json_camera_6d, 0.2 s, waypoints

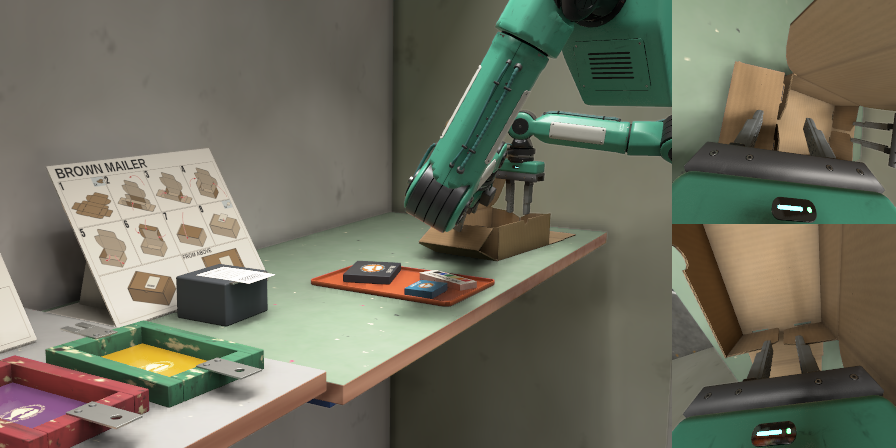R 456 -39 2175, -1 98 19, -77 -13 63, 34. L 295 -17 1978, -9 64 76, 56 -60 57, 60. Base. Camera 418, 0 -99 -17
{"right": {"position": [0.456, -0.039, 2.175], "rotation": [-0.643, 0.138, -0.753, -0.766, -0.129, 0.630], "gripper": 0.034}, "left": {"position": [0.295, -0.017, 1.978], "rotation": [-0.826, -0.474, 0.304, 0.556, -0.601, 0.574], "gripper": 0.060}, "base": [0.000, 0.000, 0.000]}

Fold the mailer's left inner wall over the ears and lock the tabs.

{"right": {"position": [0.460, -0.025, 2.175], "rotation": [-0.641, 0.135, -0.756, -0.768, -0.103, 0.632], "gripper": 0.035}, "left": {"position": [0.308, -0.017, 1.999], "rotation": [-0.800, -0.499, 0.332, 0.584, -0.524, 0.620], "gripper": 0.060}, "base": [0.000, 0.000, 0.000]}
